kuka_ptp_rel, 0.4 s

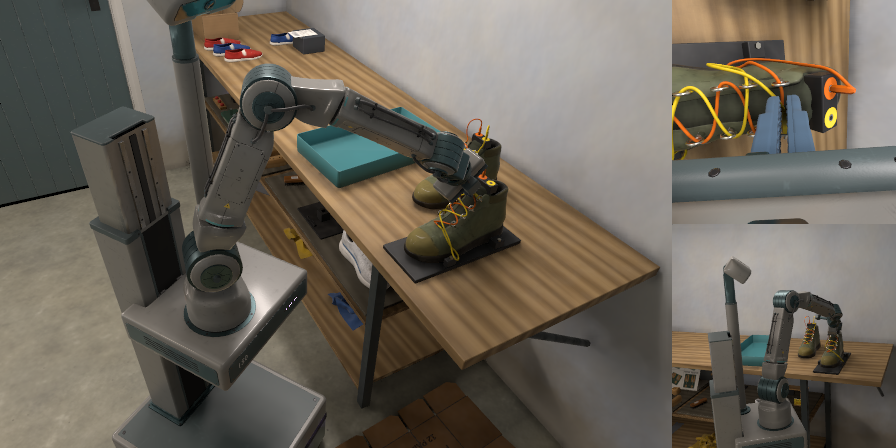R joints -48 16 -15 100 53 39 -151, 486 425 167, 20 67 -71, 40 61 69, 5. Torso joints 375. Base. Camera 645 -578 820, -35 70 -62, 88 48 4

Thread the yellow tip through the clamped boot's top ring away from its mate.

PTP_REL {A1 0.31, A2 0.04, A3 -0.05, A4 0.51, A5 0.33, A6 -1.47, A7 -0.50}
GRIP(0.1)
